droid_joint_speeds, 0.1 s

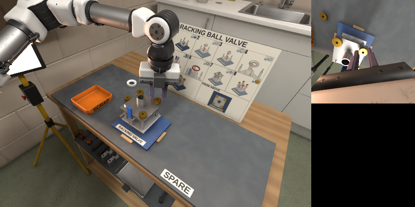R joints -17 111 86 102 68 89 -113, 627 -294 146, -1 0 -100, 45 -89 0, 25. Torso joints 508. Camera 263 -472 504, 65 33 -69, 49 -87 5

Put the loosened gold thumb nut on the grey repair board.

[0.09, 0.00, -0.10, -0.08, -0.02, 0.12, 0.51, 0.83, 0.000]
